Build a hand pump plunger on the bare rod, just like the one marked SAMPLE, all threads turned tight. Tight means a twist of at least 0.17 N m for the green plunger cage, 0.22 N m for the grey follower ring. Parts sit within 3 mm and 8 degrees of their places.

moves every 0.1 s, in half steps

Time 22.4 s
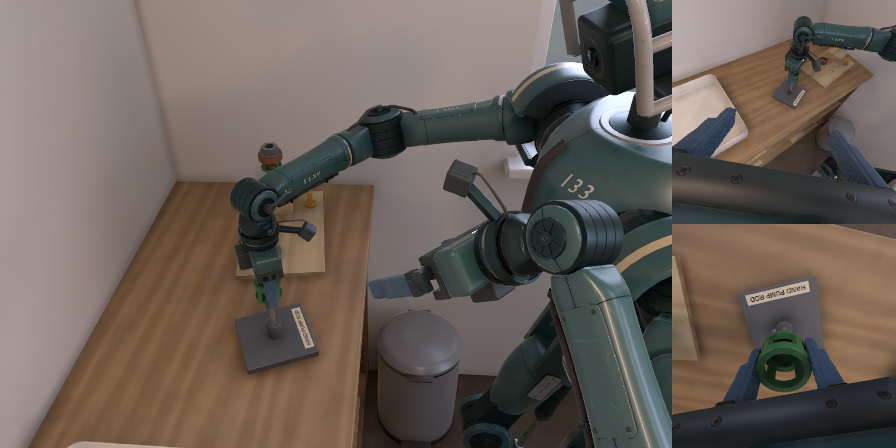C537 R458691453500600500526500403049e514635504 L515612382446563556576508564110e561626296

R500498500502594501500
R500498500502608501500
R500498500502616501500
R500498500502618501500
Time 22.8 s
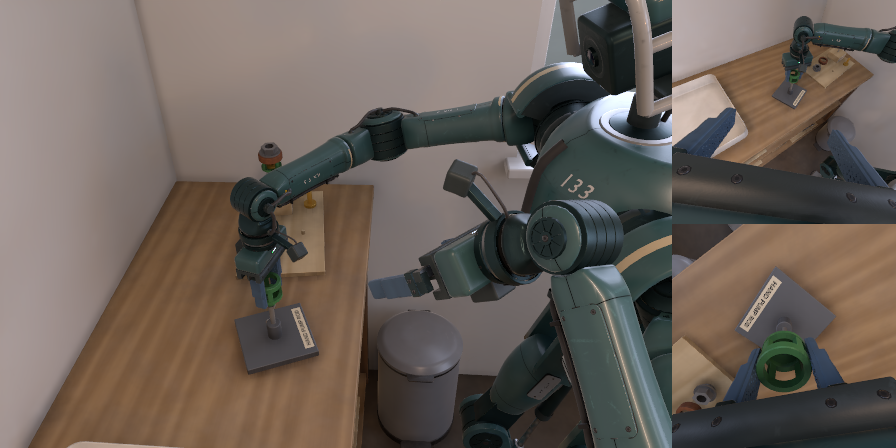C537 R458691453500600499452499412049e514637504 L515612382446563556576508564110e561626296

R500498500502618501500
R500498500503618500500
R500498500503618500500
R500498500503618500500e502514491
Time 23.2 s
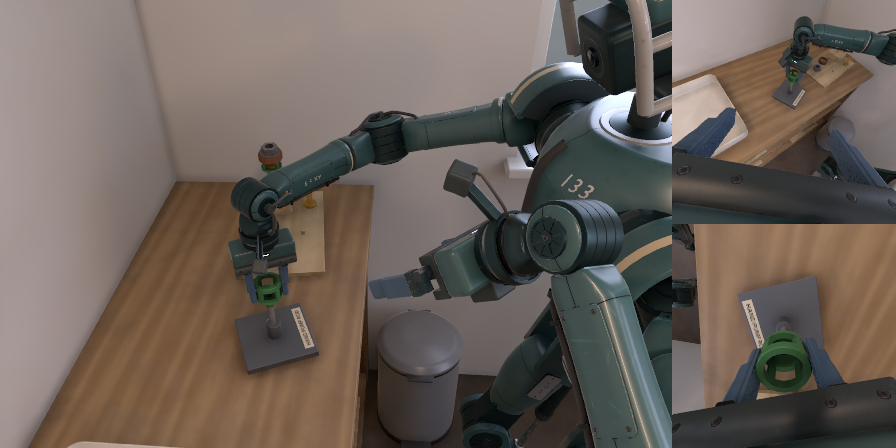C537 R458691453500600499402500479049e514639503 L515612382446563556576508564110e561626296

R502498501503620500500
R502498501502620501500
R500498500500618500500
R500498500502618501500
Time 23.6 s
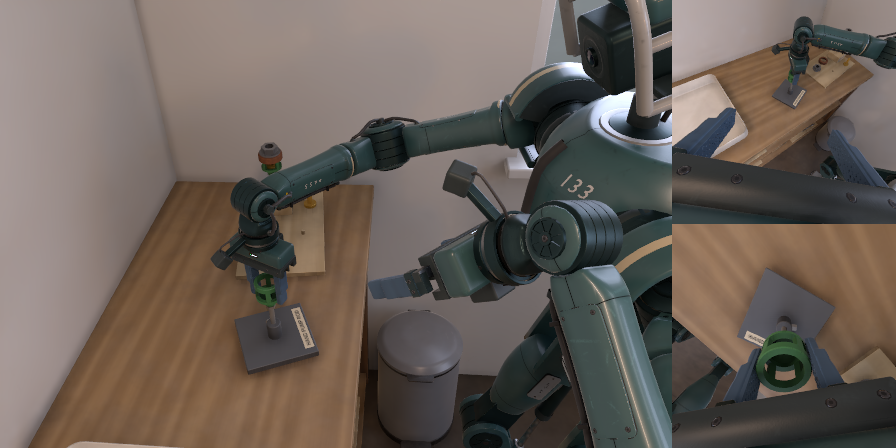C537 R458691453500600500420500561049e515642502 L515612382446563556576508564110e561626296

R500498500502620501500
R502498501502620501500
R502498501502620501500
R502498501502620501500e505520491
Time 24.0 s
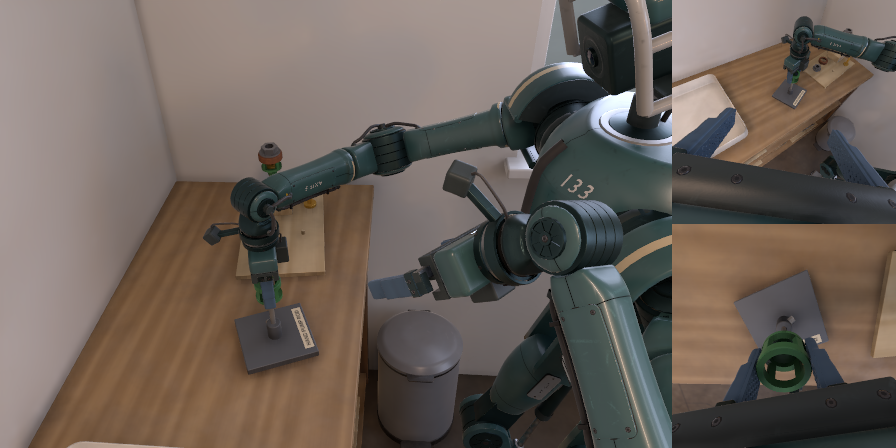C537 R458691453500600499485501599049e516644501 L515612382446563556576508564110e561626296

R502498501502618501500
R502498501503620500500
R502498501503620500500
R502498501503618500500
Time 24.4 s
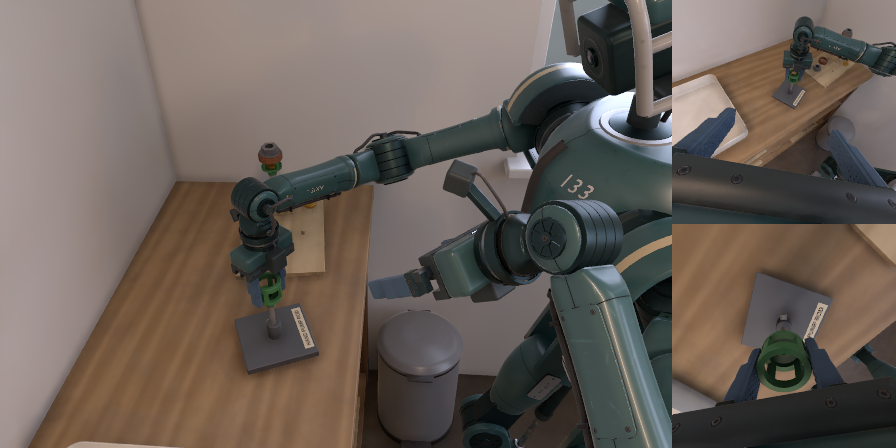C537 R458691453500600499573501568049e517648499 L515612382446563556576508564110e561626296

R502498501503618500500
R502498501503614500500
R502498501503592500500e505516484
R502498501501562498512
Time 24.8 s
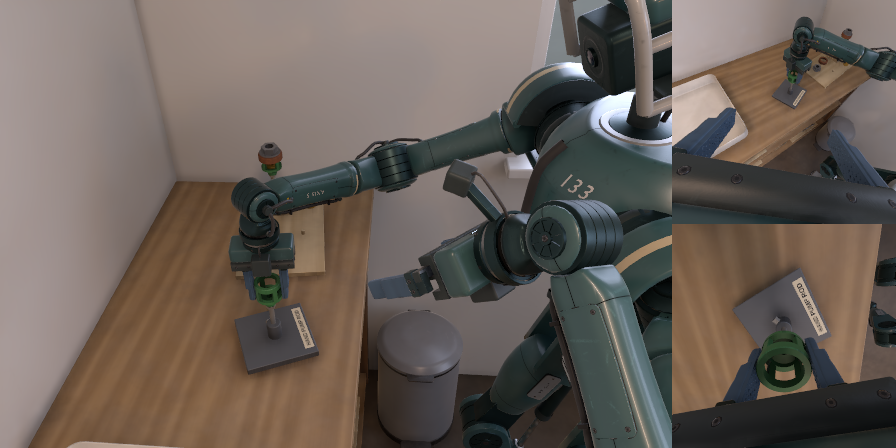C537 R458691453500600500600500496049e518651497 L515612382446563556576508564110e561626296

R502498501500532500500
hold
hold
R500502497501500498500
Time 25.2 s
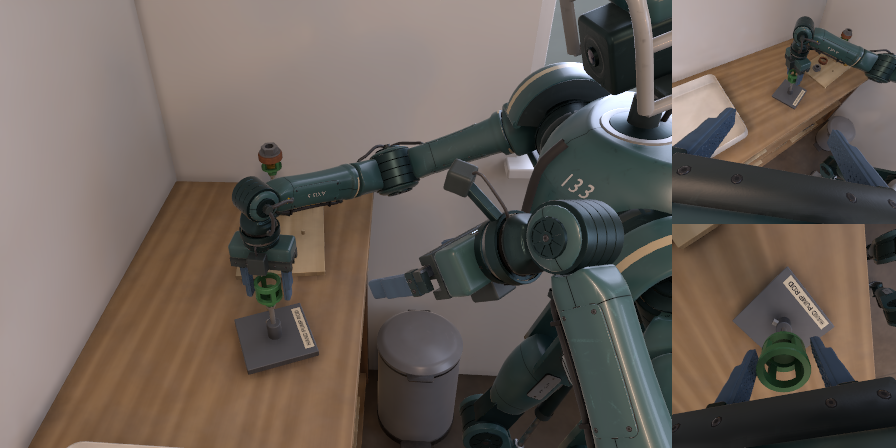C537 R458691453500600500598500482061e518652496 L515612382446563556576508564110e561626296

R500500497
hold
hold
hold
hold
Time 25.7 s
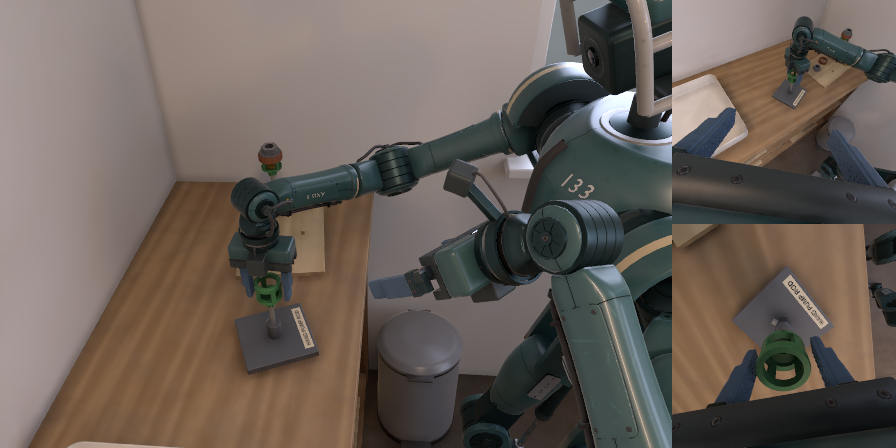C537 R458691453500600500598500482061e518652496 L515612382446563556576508564110e561626296

R500500500500468500500
R500500500500432500500
R499500502500404500500
R500500500498388499500
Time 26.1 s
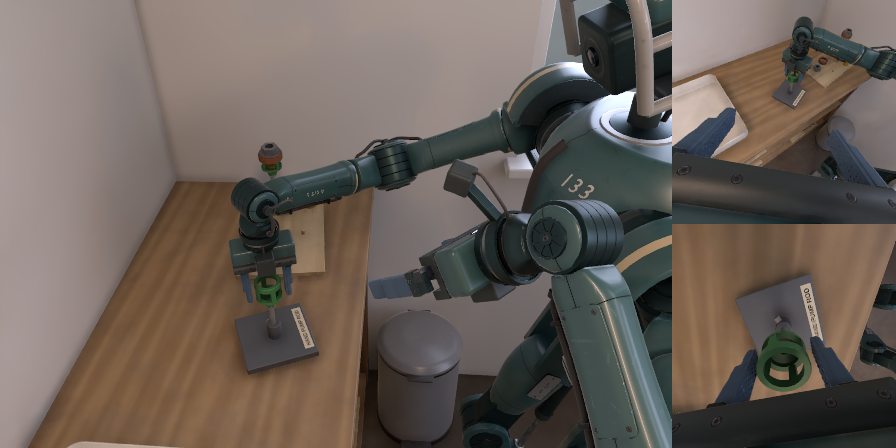C537 R458691453500600500594500533061e517650497 L515612382446563556576508564110e561626296

R500500500498380499500
R500500500498378499500
R500500500498378499500
R500498500498376499500
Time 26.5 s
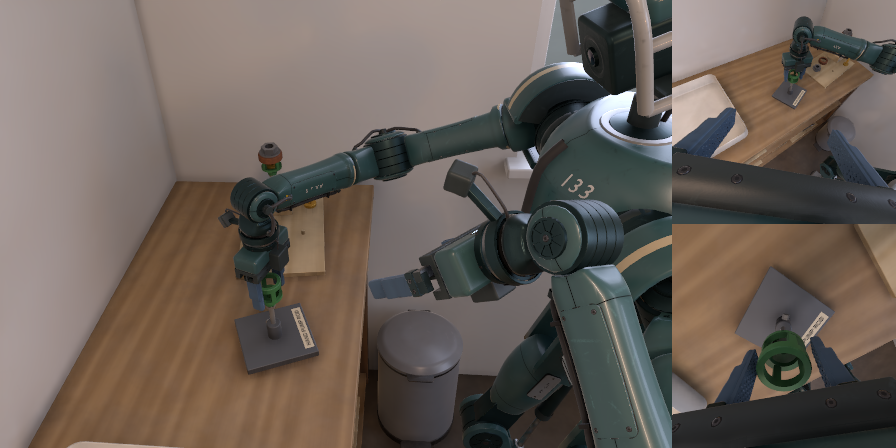C537 R458691453500600500533500594061e516646500 L515612382446563556576508564110e561626296

R500500500500376500500e498490506
R500500500500378500500
R500500500498378499500
R500498500498378499500
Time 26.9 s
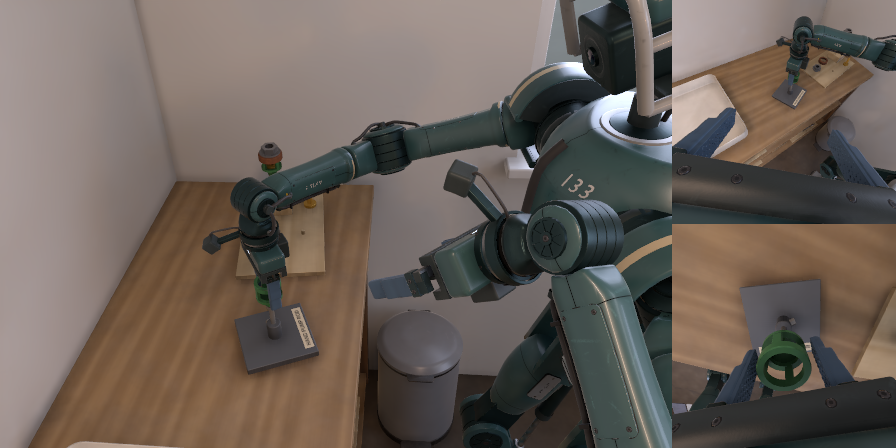C537 R458691453500600500448500585061e515643501 L515612382446563556576508564110e561626296

R500500500498380499500
R500500500500378500500
R499500502500378500500
R500500500498378499500
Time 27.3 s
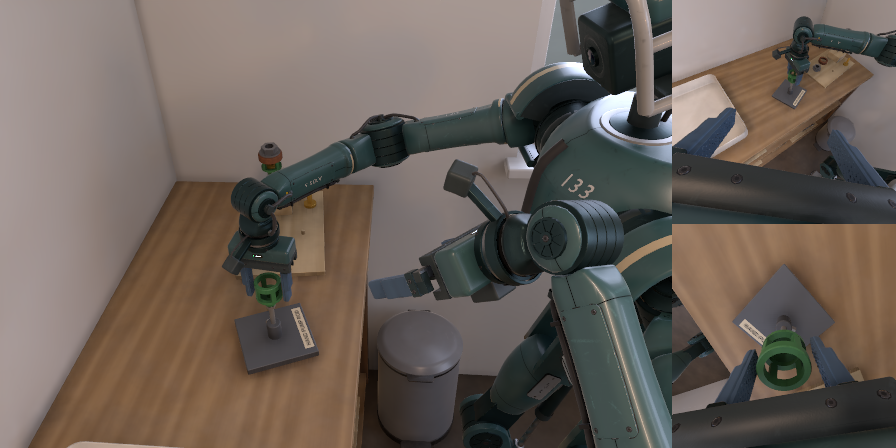C537 R458691453500600500401500513061e515640503 L515612382446563556576508564110e561626296

R500500500498380499500
R500498500498378499500e499494502
R501500498498378499500
R501500498500378500500
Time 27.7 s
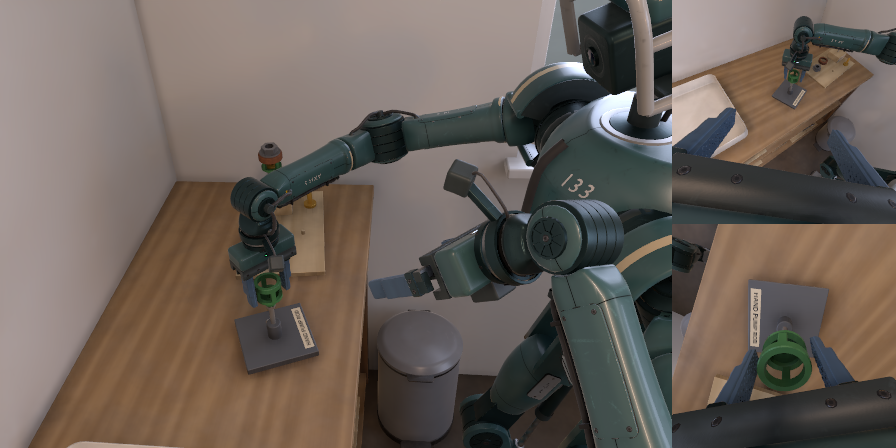C537 R458691453500600500428500431061e514638503 L515612382446563556576508564110e561626296

R500500500500378500500
R500500500500384500500
R499500502500408500500
R500500500500436500480
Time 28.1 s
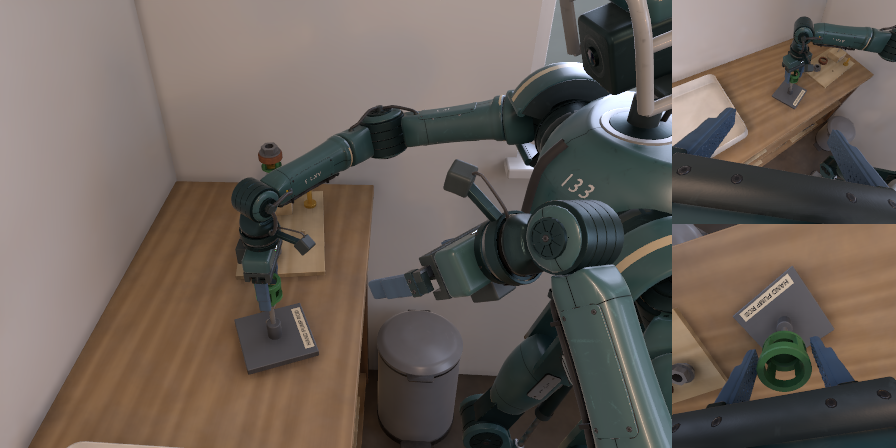C537 R458691453500600500494500400061e514635504 L515612382446563556576508564110e561626296

R500500500500466500500
R500500500
hold
hold
hold
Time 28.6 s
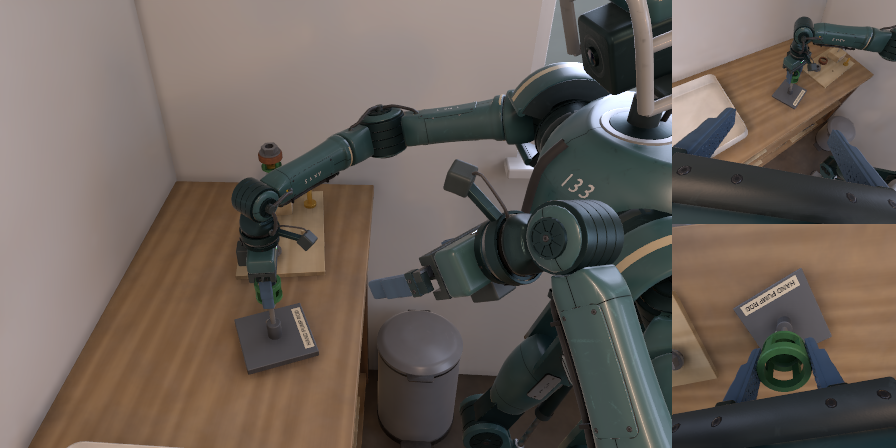C537 R458691453499600500504500400049e514635504 L515612382446563556576508564110e561626296

R500500500500532500500
R500500500500568500500
R500500500500596500500
R500500500500612500500
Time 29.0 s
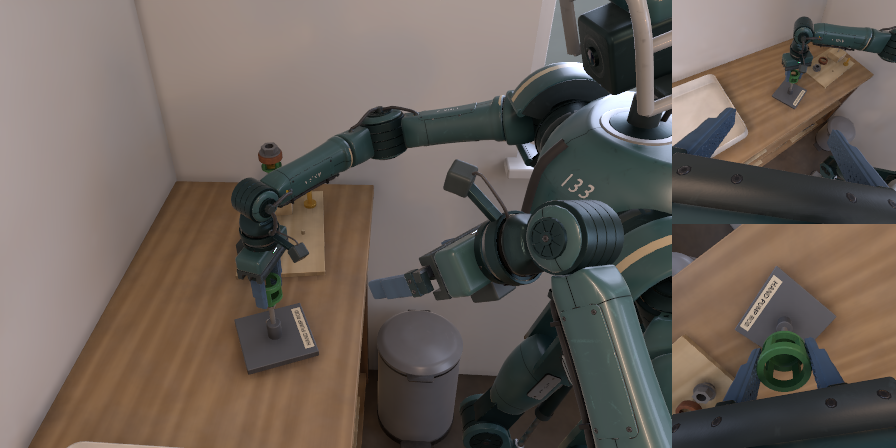C537 R458691453500600500453500412049e514636504 L515612382446563556576508564110e561626296

R500500500500622500500e502518494
R499500502500622500500
R499500502500624500500
R499500502502622501500
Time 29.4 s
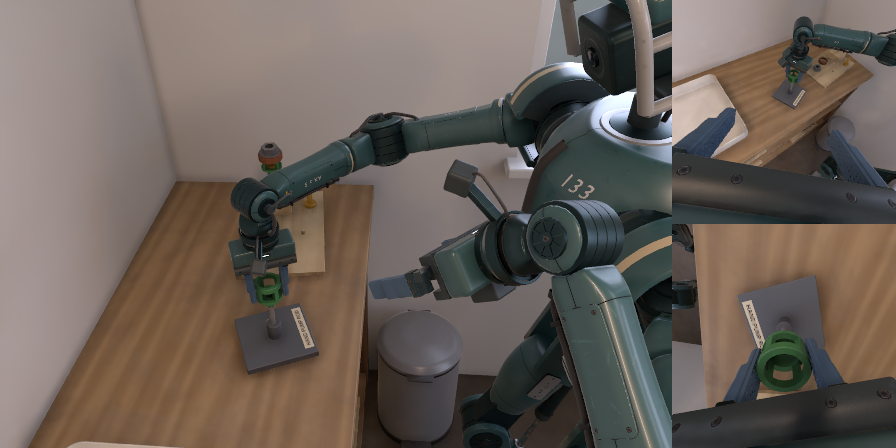C537 R458691453500600500402500481049e515639503 L515612382446563556576508564110e561626296

R499500502502622501500
R499500502502622501500
R502500501502622501500
R502500501502624501500
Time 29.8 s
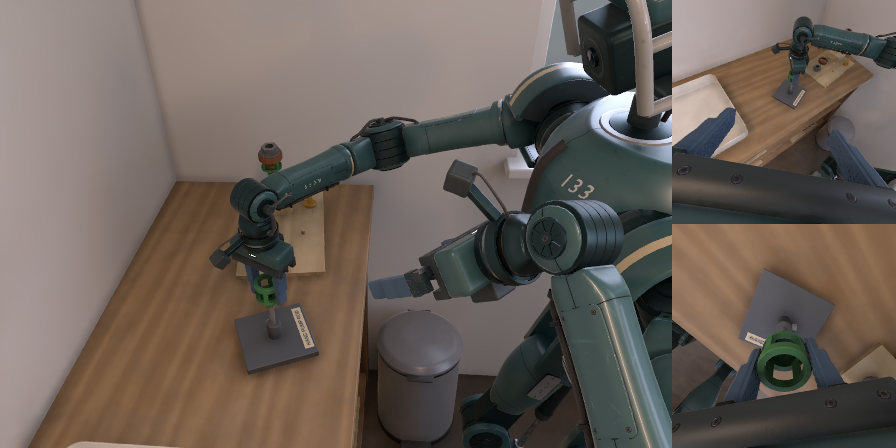C537 R458691453500600500423500564049e515641502 L515612382446563556576508564110e561626296

R502500501502622501500
R502500501502624501500
R502500501502622501500e506522492
R502500501502620501500
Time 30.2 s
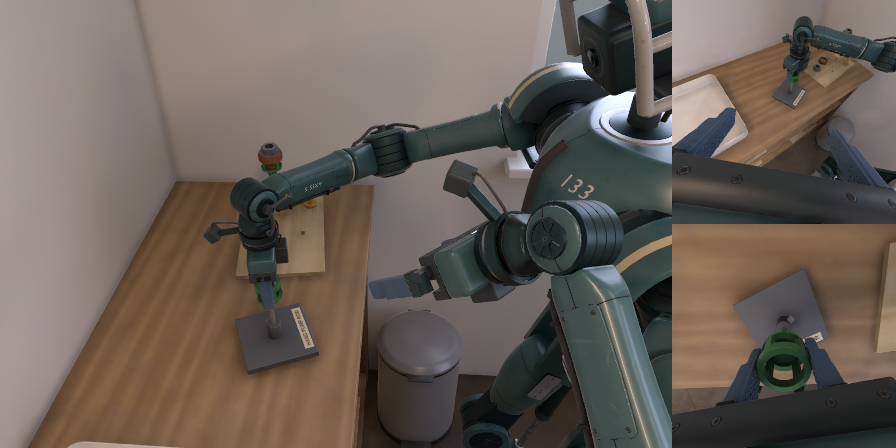C537 R457691453500600499502501600049e516644501 L515612382446563556576508564110e561626296

R502500501502622501500
R502500501502622501500
R502500501502620501500
R502500501503622500500
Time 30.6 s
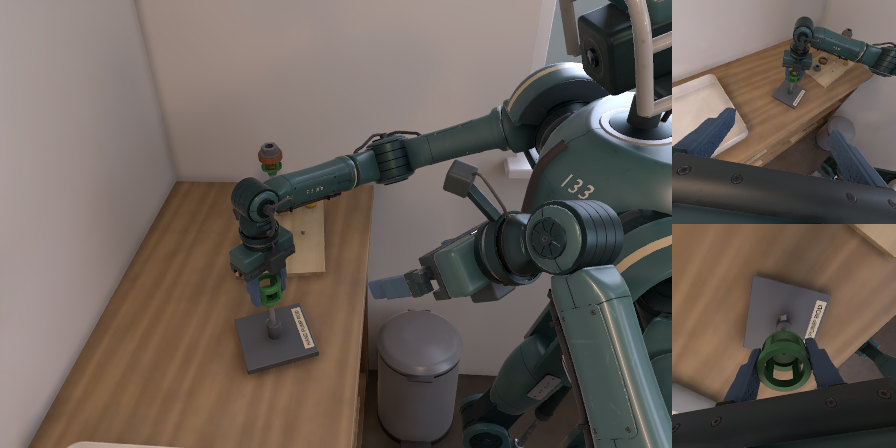C537 R457691453500600500578501562049e517648499 L515612382446563556576508564110e561626296

R501500498501622498500
R501500498500618500500
R500500500500594500500
R500500500500564500512
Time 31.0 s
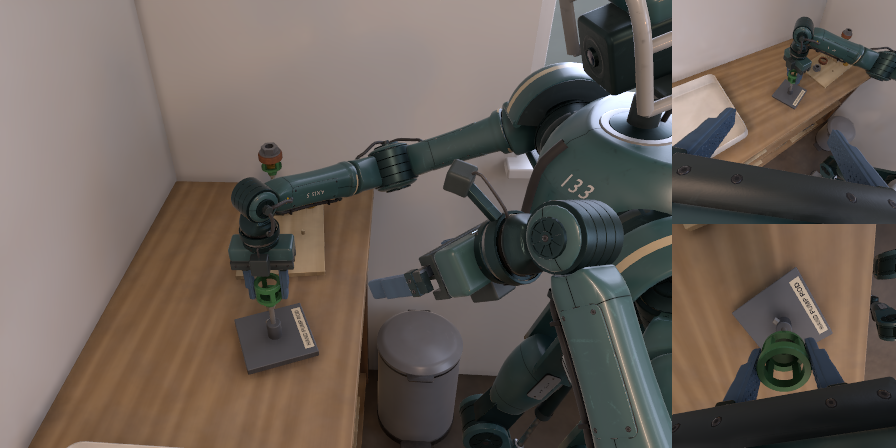C537 R458691453500600500600500491049e518651497 L515612382446563556576508564110e561626296

R500500500500532500500
hold
hold
hold
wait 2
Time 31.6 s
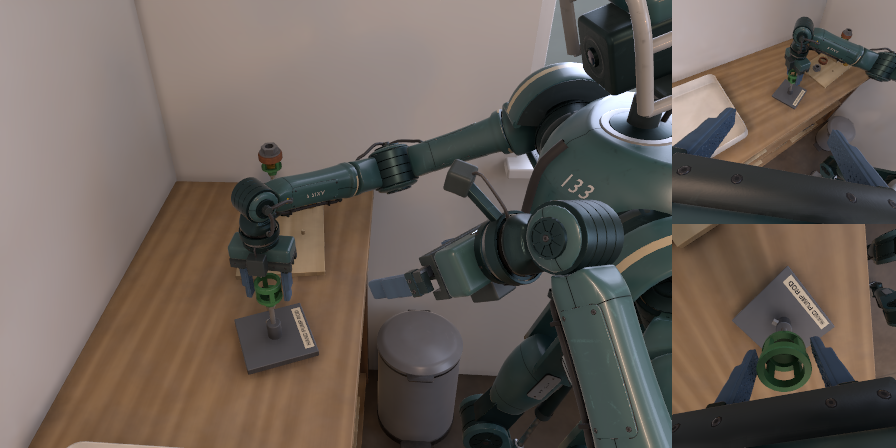C537 R458691453500600500598500482061e518651497 L515612382446563556576508564110e561626296

R500500500500468500500
R500500500500434500500e498494503
R500500500500404500500
R501500498501388498500
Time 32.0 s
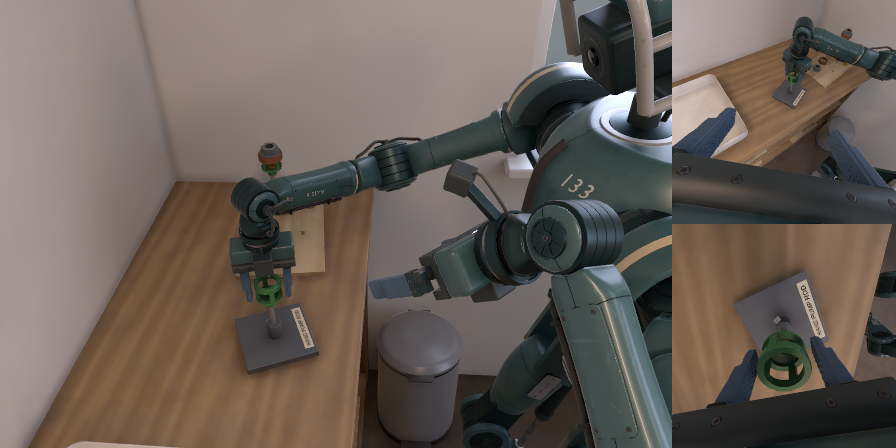C537 R458691453500600500597500524061e518650498 L515612382446563556576508564110e561626296

R500498500500380500500
R499500502498378499500
R499500502498378499500
R500500500500378500500
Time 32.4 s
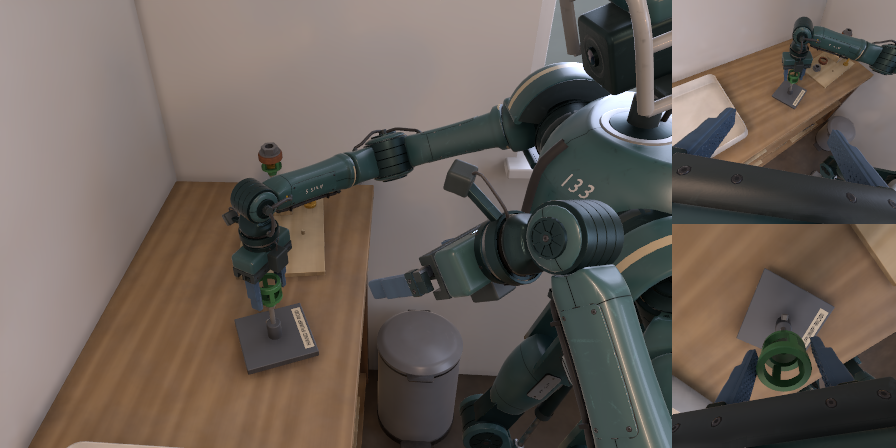C537 R458691453500600500543500590061e516646500 L515612382446563556576508564110e561626296

R500500500500380500500e498490506
R500500500498378499500
R500500500498378499500
R500498500500380500500
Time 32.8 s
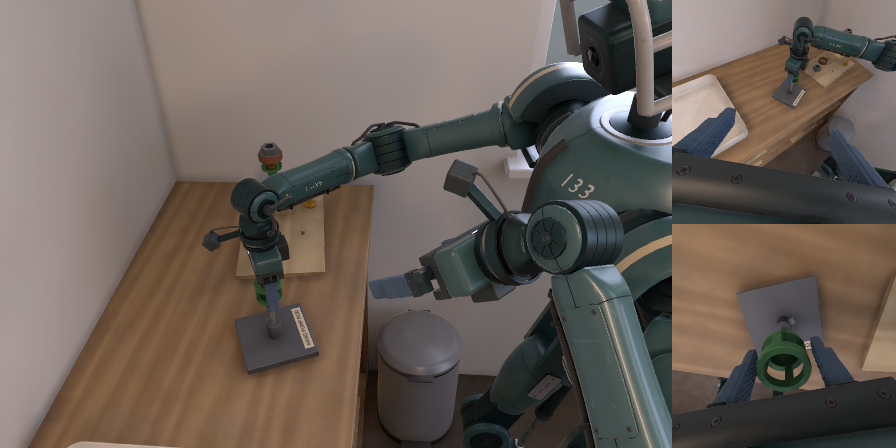C537 R458691453500600500458500591061e515643502 L515612382446563556576508564110e561626296

R500498500500378500500
R500500500498378499500
R500500500498378499500
R500500500500378500500
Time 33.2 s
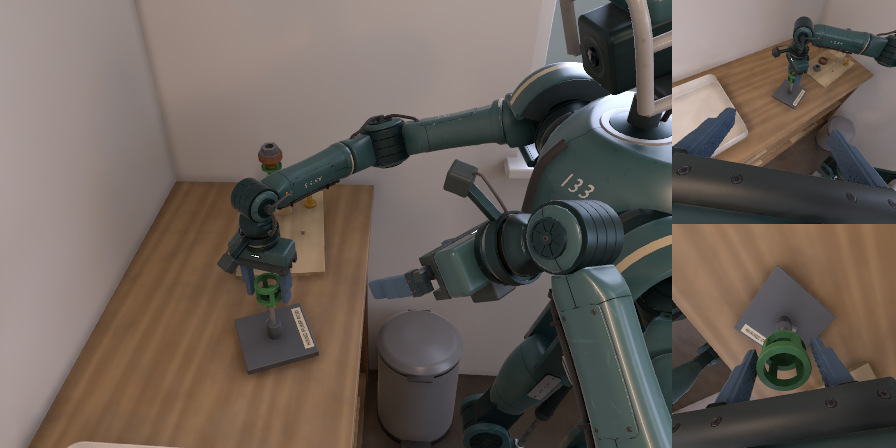C537 R458691453500600500403500524061e515640503 L515612382446563556576508564110e561626296

R500500500500378500500e499496502
R500500500498380499500
R501500498500378497500
R500498500500378500500
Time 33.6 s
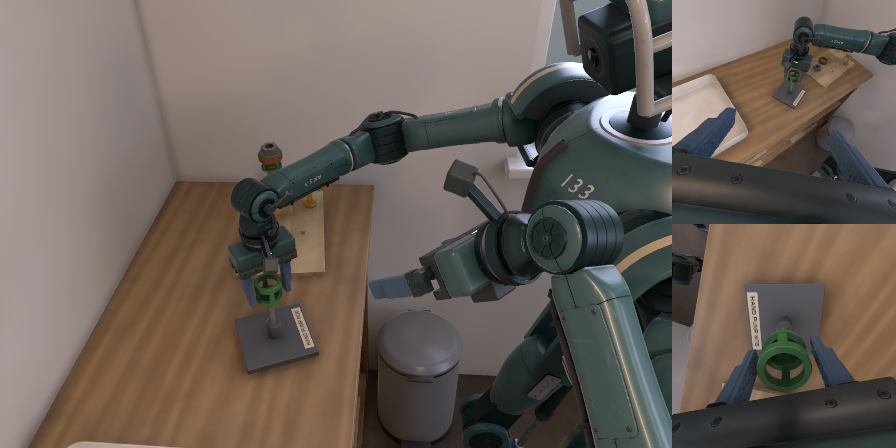C537 R458691453500600500420500440061e514638503 L515612382446563556576508564110e561626296

R500500500500378500500
R500500500500384500500
R500500500498406499500
R500500500498436499480
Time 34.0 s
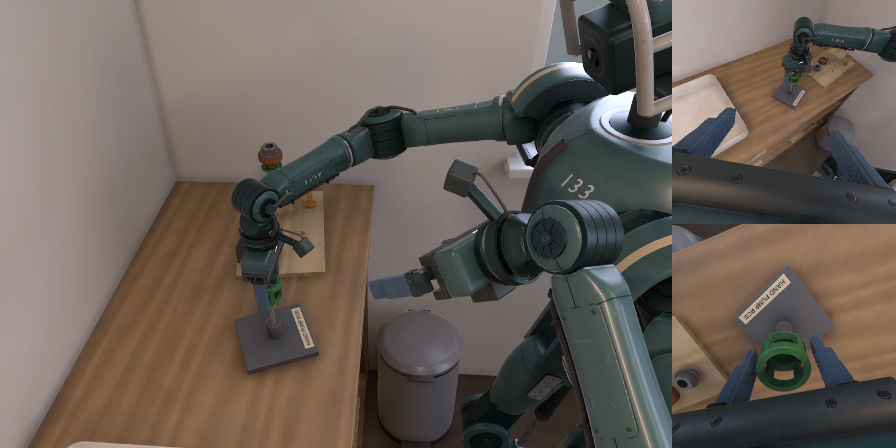C537 R458691453500600500489500401061e514636504 L515612382446563556576508564110e561626296

R499500502500468500500
hold
R500500500
R500500500500500500500
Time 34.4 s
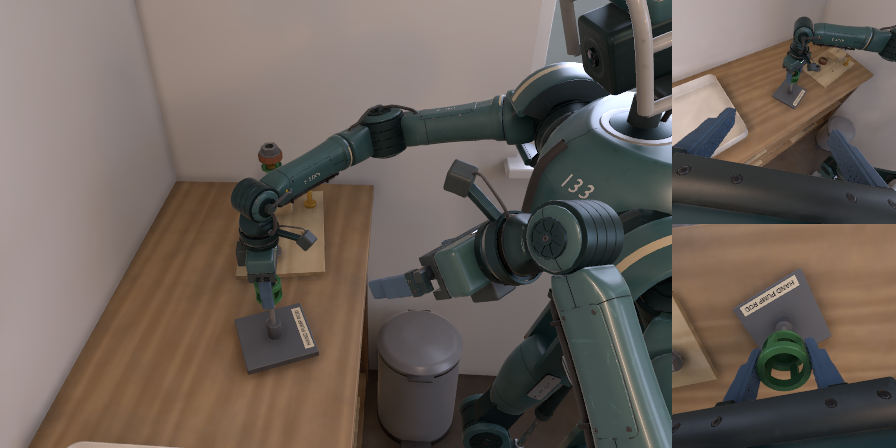C537 R458691453500600500503500400050e514635504 L515612382446563556576508564110e561626296

hold
hold
R500500500500532500500
R500500500500566500500
R500500500502594501500
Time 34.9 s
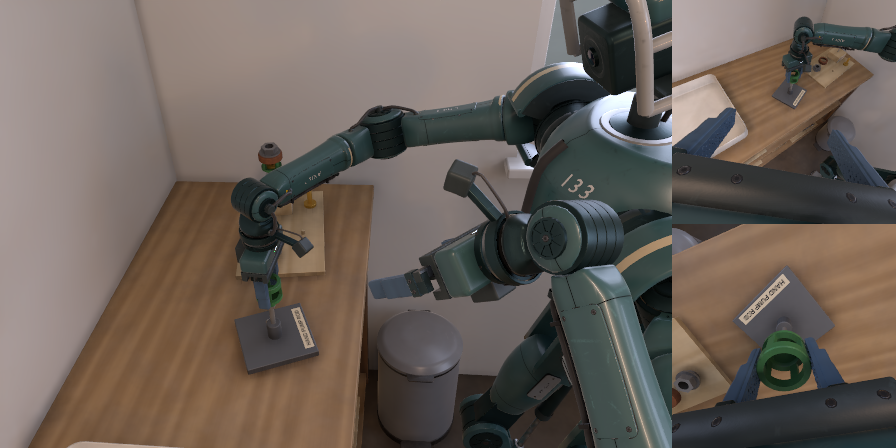C537 R458691453500600499472499404050e514636504 L515612382446563556576508564110e561626296

R500500500502612501500
R500500500502620501500
R500500500503622500500e502516491
R500500500503622500500
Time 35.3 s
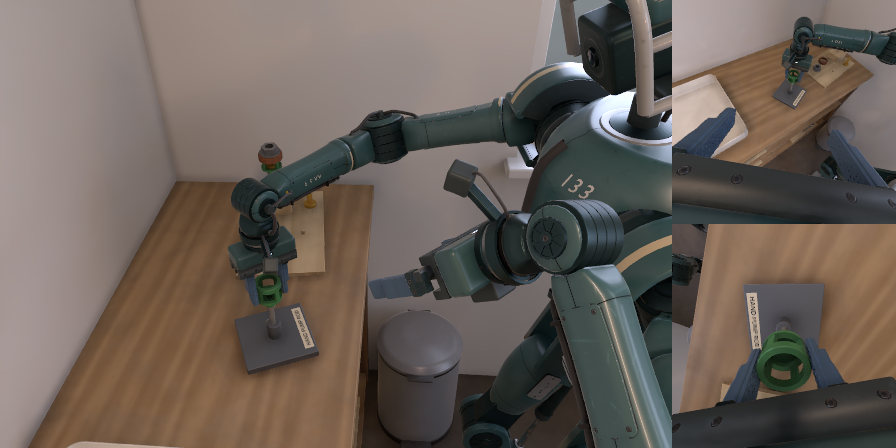C537 R458691453500600499409499459050e514638503 L515612382446563556576509564110e561626296

R500500500503622500500
R500500500500624500500
R500500500500622500500
R500500500502622501500
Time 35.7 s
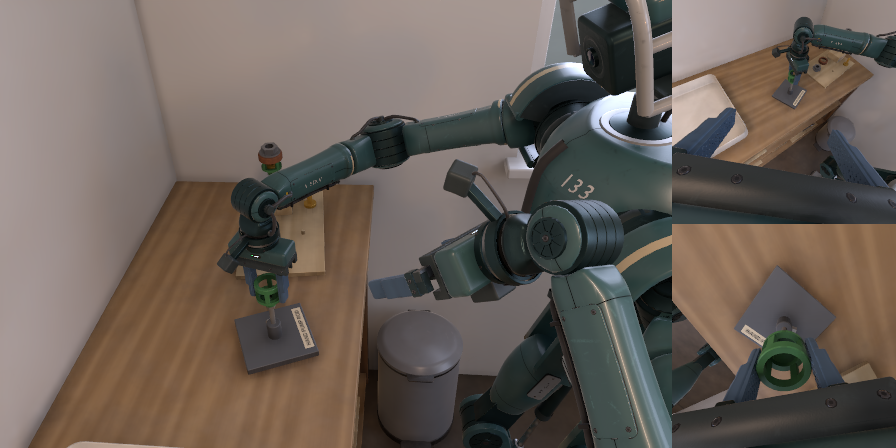C537 R458691453500600500411500545050e515640503 L515612382446563556576508564110e561626296

R500500500503622500500
R500500500503622500500
R500500500502622501500
R500500500502624501500e505520491
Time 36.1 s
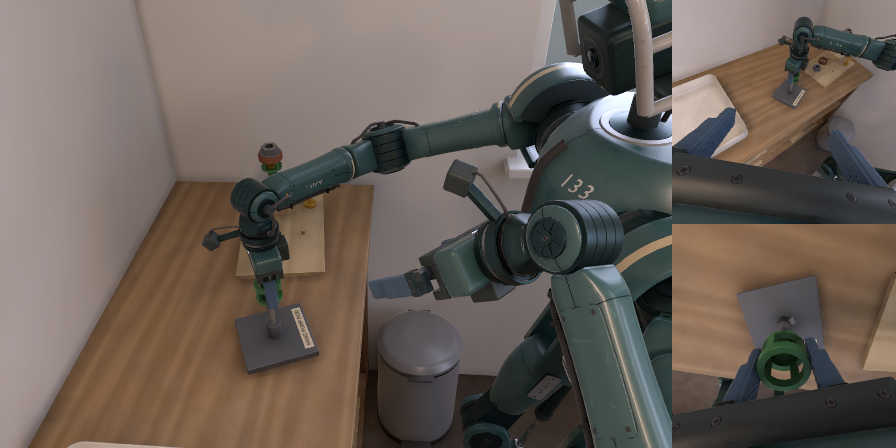C537 R458691453500600499479501598050e515643502 L515612382446563556576508564110e561626296

R500500500502622501500
R500500500502622501500
R500500500503624500500
R500500500503622500500
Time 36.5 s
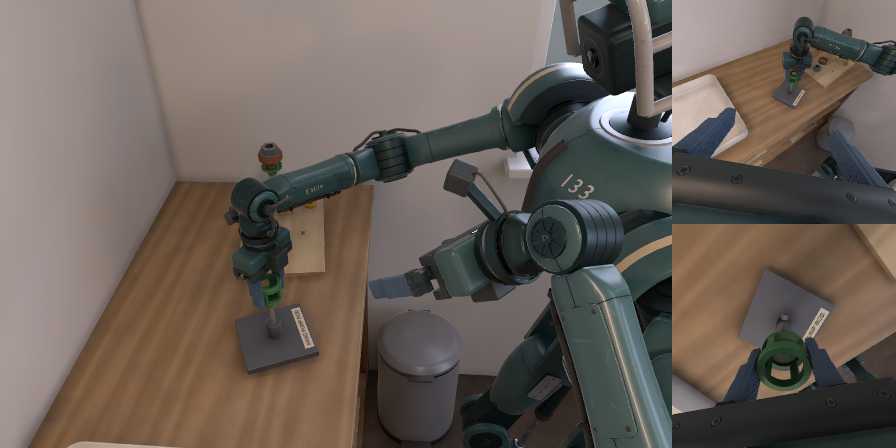C537 R458692453500600499563501577050e516647500 L515612382446563556576508564110e561626296

R500500500503622500500
R502500501503622500500
R502500501503618500500e507522482
R500500500503594500500
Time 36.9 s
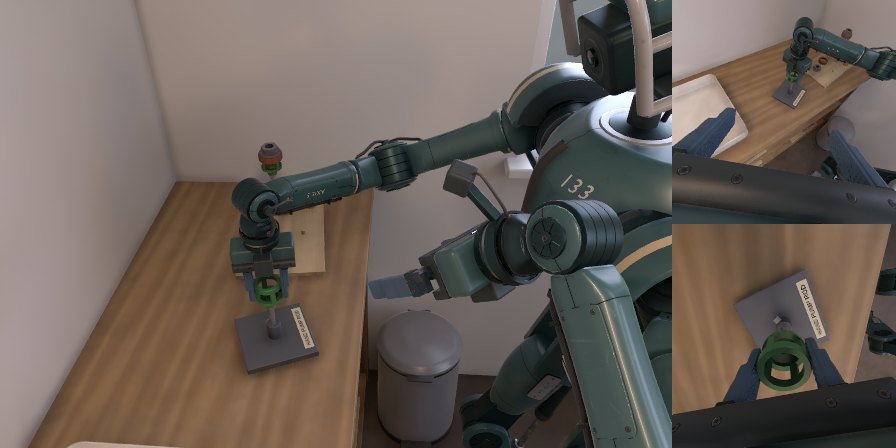C537 R457692453499600499600501503050e518651498 L515612382446563556576508564110e561626296

R500500500501564498511
R500500500501534498500
hold
hold
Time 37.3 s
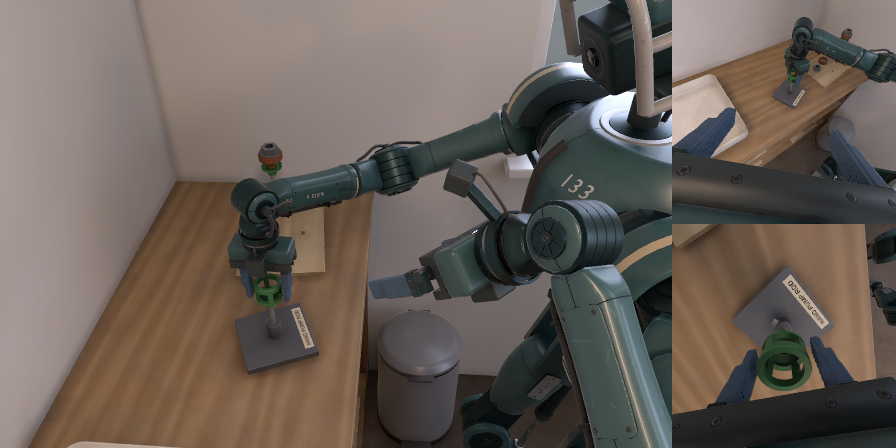C537 R457692453500600500598500482061e518652496 L515612382446563556576508564110e561626296

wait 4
R502502501
hold
hold
hold
